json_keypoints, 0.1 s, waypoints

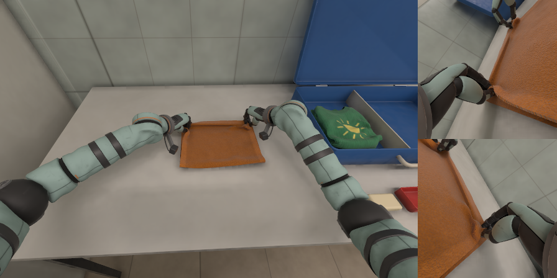R 692 -187 26, 27 7 -96, 83 49 27, 0, tips 11 36 104, 16 49 106, 4 41 102. L 673 51 24, 36 -9 -93, -70 62 -34, 0, tips 12 -39 102, 16 -47 105, 3 -48 104. Base. Head -3 36. Camera 193 -5 508, 66 -4 -75, -5 -100 1
{"right": {"points": [659.2, -195.4, 140.9, 683.5, -191.5, 23.1, 700.1, -181.8, 28.5], "thumb": [11.2, 35.6, 103.5], "index": [15.9, 49.4, 106.0], "middle": [4.2, 41.1, 102.2]}, "left": {"points": [629.1, 62.5, 135.4, 665.6, 57.5, 20.8, 679.7, 45.0, 27.5], "thumb": [12.2, -38.7, 102.1], "index": [15.8, -46.9, 104.8], "middle": [3.2, -48.4, 104.3]}, "base": [0.0, 0.0, 0.000], "head": [-0.052, 0.627]}

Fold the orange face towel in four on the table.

{"right": {"points": [658.1, -195.8, 140.2, 683.7, -191.6, 22.6, 700.2, -181.8, 28.3], "thumb": [12.7, 31.1, 103.1], "index": [17.2, 48.9, 104.5], "middle": [3.2, 50.2, 104.3]}, "left": {"points": [627.9, 62.8, 134.8, 665.6, 57.9, 20.5, 679.7, 45.5, 27.5], "thumb": [13.2, -31.1, 103.1], "index": [17.9, -49.9, 104.3], "middle": [3.3, -51.4, 104.8]}, "base": [0.0, -0.4, 0.000], "head": [-0.040, 0.636]}
